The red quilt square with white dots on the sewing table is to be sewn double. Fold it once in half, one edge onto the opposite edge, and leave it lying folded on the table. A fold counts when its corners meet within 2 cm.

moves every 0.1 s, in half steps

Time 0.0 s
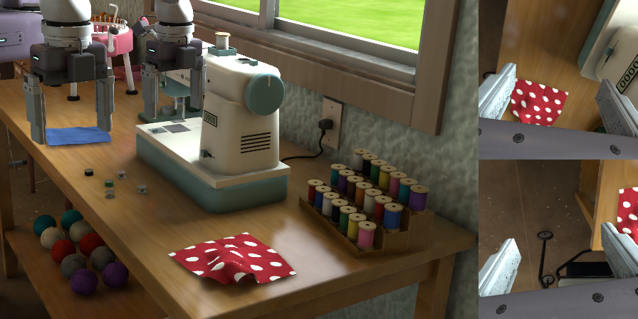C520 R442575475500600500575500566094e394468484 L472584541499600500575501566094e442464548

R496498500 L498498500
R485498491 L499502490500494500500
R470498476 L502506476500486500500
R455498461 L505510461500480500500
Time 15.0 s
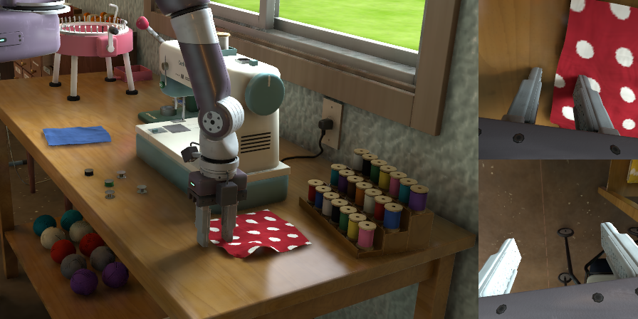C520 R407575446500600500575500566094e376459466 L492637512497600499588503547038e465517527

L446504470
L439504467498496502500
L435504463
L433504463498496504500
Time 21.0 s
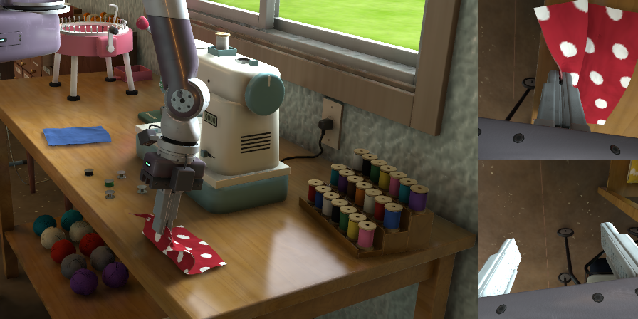C520 R407575446500600500575500566094e376459466 L470626499482598489584521551002e456506522

hold
hold
hold
hold
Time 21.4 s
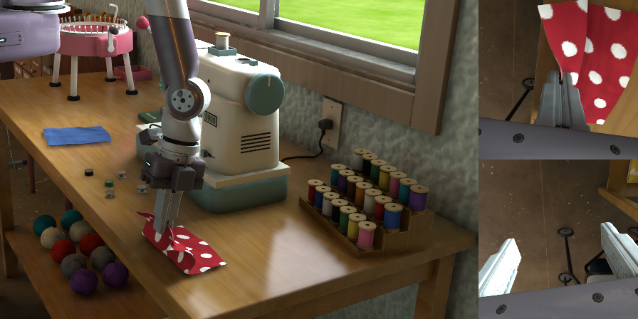C520 R407575446500600500575500566094e376459466 L470626499482598490584520551002e456506522

hold
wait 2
L511498509498500502500
L525502516496500506500
L532510522496500506500
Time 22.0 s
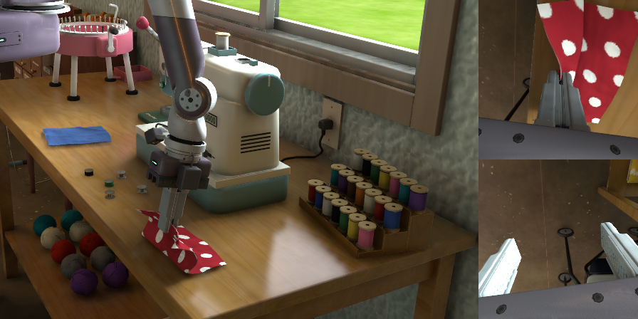C520 R407575446500600500575500566094e376459466 L473626501480597488583523550002e459507524

L532516524496500504500
L528522520
L521524514
L515522511
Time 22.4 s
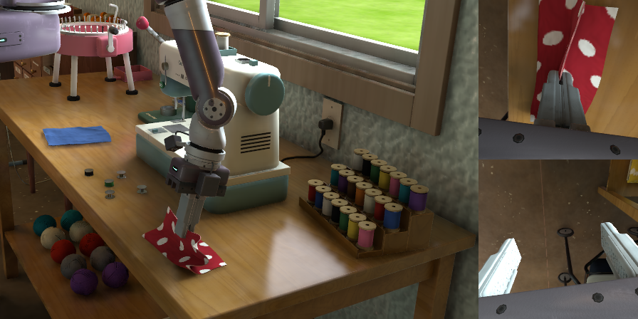C520 R408575446500600500575500566094e376459466 L479631505477597487583526550002e463514528

L511516509
L504508506
hold
hold
hold
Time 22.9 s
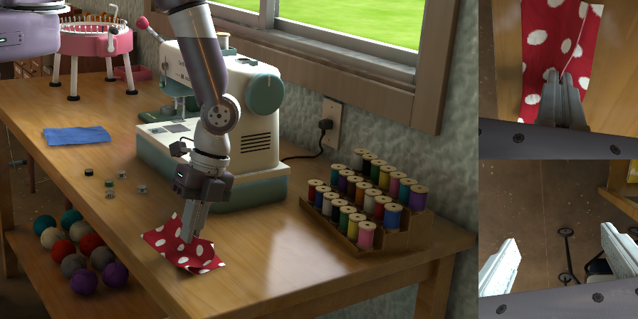C520 R407575446500600500575500566094e376459466 L481633506478597487583526550002e464516529

hold
L504498504500500500511
L511498507500500500524
L515500511
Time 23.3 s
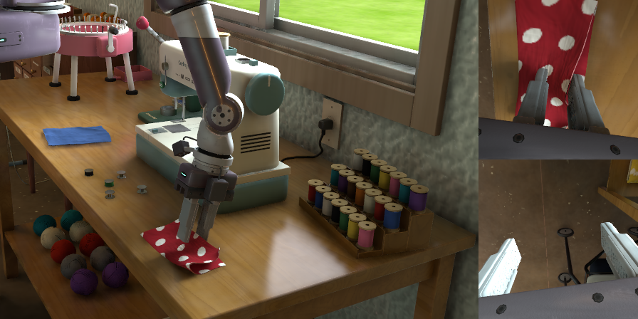C520 R407575446500600500575500566094e376459466 L483633507478597487583526550026e465517529

L517500513502500498506
L521500514504502494500
L523502516503500492500
L523504516505500492500
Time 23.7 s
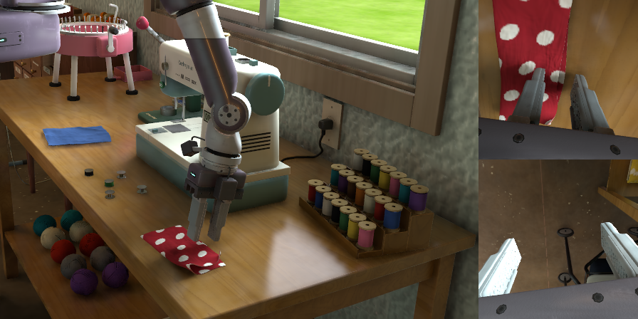C520 R407575446500600500575500566094e376459466 L488634510482598489584521550032e466518531

L521500512505500492500
L513480507505500492500
L500458504505500492517
L482444499510500493500
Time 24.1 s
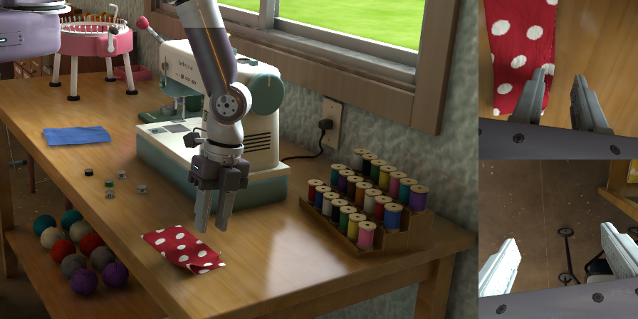C520 R408575446500600500575500566094e376459466 L490629512488599493585514551045e466513530

L468440497516498495540
L449444494520498496527
L437452491524498498522
L439460493522498500500
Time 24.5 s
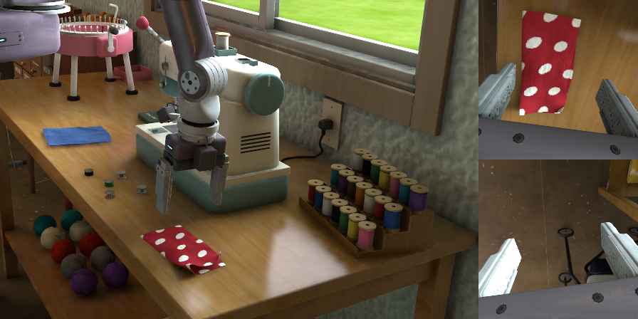C520 R407575446500600500575500566094e376459466 L480618510491599508584503553094e459500524

L449468494518498501500
L468482499512498501500
L488494501
hold
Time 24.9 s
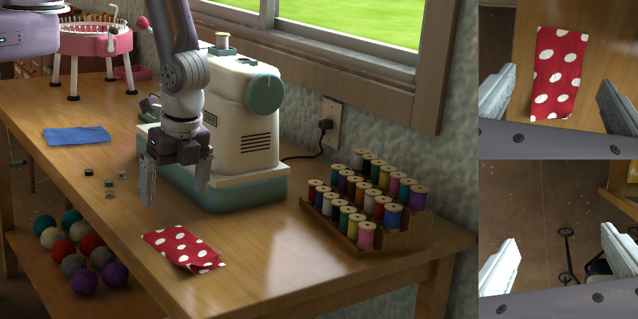C520 R407575446500600500575500566094e376459466 L475614510491598515584500555094e454496520

hold
L505506492498512498486
L515516483494524496468
L521522480492532497500
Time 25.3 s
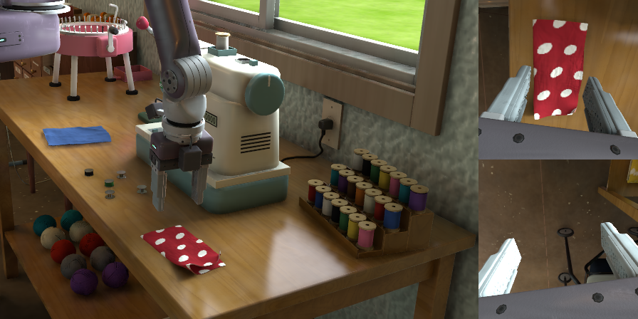C520 R407575446500600500575500566094e376459466 L477617507494599513590500544062e455498520

L522522478492536497482
L522522476492536495500
L522522476492536495481
L524524476492536495500
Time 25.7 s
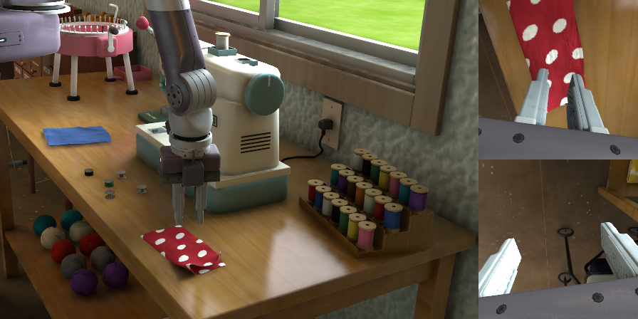C520 R407575446500600500575500566094e376459466 L482623502499600508598500518025e456503518

L524524476492536495485
L522522478492534495500
L521520480492530495491
L515516483494526496500
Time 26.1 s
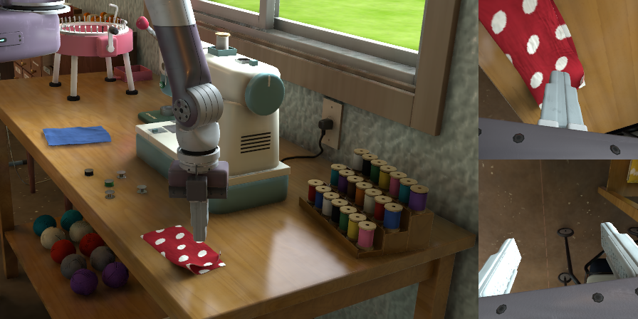C520 R407575446500600500575500566094e376459466 L487628497503600502600497493000e458509517

L511510487496520498500
L506504494496510498500
hold
hold
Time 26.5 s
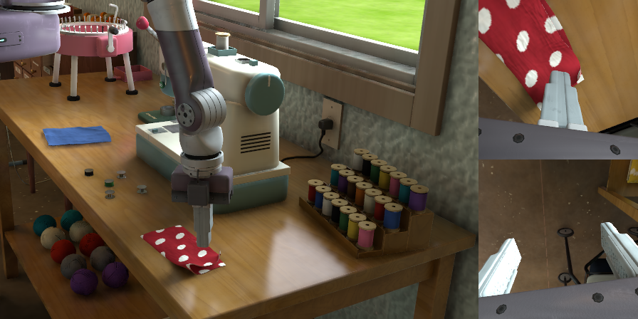C520 R407575446500600500575500566094e376459466 L489629496504600499599496487000e459511517

L498510500
L498524500
L498528500
L498524502
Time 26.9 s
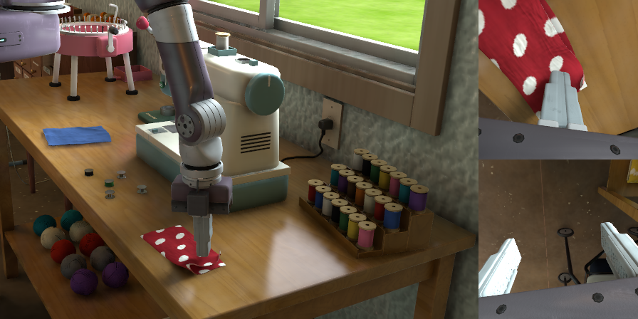C520 R407575446500600500575500566094e376459466 L489634496504600499599496487000e459515516

L498518502
L498514502500500498513
L504506500499500492500
L510498499499500488508
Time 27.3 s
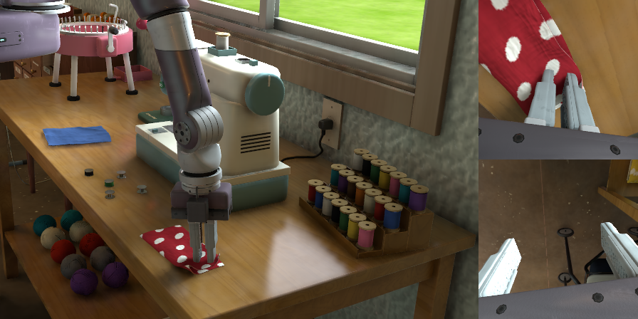C520 R407575446500600500575500566094e376459466 L490637496507600499599493487020e459518516

L510500499500500494500
L510502499500500504507
L508502499501500508500
L506502500501500508500
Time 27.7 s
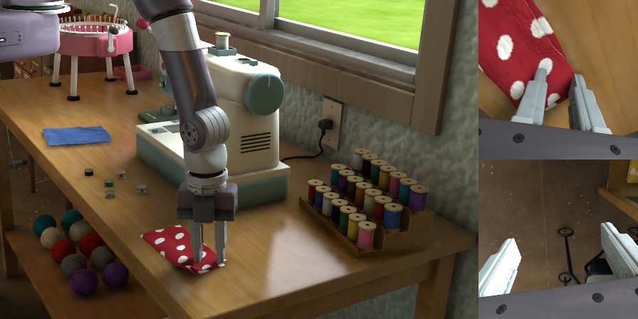C520 R407575446500600500575500566094e376459466 L491637495504600500599496487028e460519516

L504504500501500510500
L502504500501500512500
L500504502501500508500
hold
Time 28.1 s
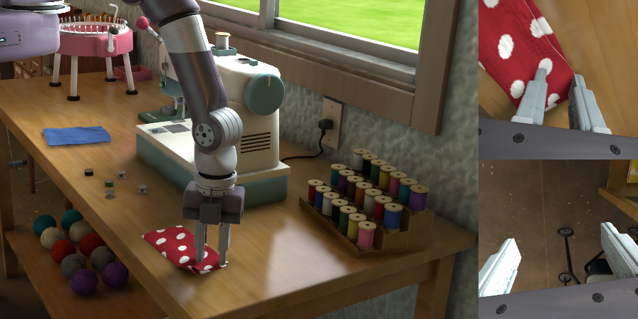C520 R407575446500600500575500566094e376459466 L492637495498600500599502487028e462521517

hold
L498500502
L498482502
L496462502500498502510
L490446507504492502500
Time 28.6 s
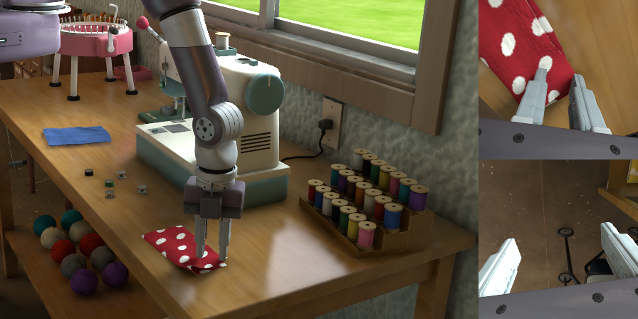C520 R408575446500600500575500566094e376459466 L492633495497600500599503488037e462517517

L481440516506484500518
L472448522508476499500
L464462527512468501517
L464468529514466501500
